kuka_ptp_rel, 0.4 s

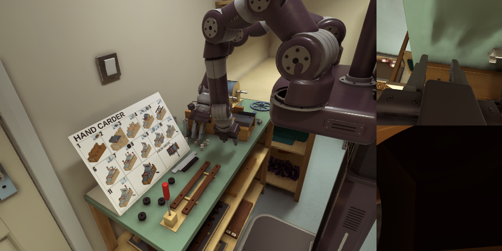R joints -16 68 27 63 65 32 43, 474 45 46, -3 49 -87, -100 -7 -1, 26. L joints -13 39 61 87 118 33 -14, 314 22 61, 4 -50 -87, 100 6 1, 42. Torso joints 823. Base. Camera -5 752 581, 52 -70 -48, -82 -56 -7

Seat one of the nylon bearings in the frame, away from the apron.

R: PTP_REL {A1 0.02, A2 3.73, A3 -1.29, A4 -2.71, A5 -0.97, A6 0.39, A7 0.71}
R: GRIP(0.2)
L: PTP_REL {A1 0.00, A2 -0.05, A3 0.07, A4 0.01, A5 0.07, A6 0.02, A7 -0.08}
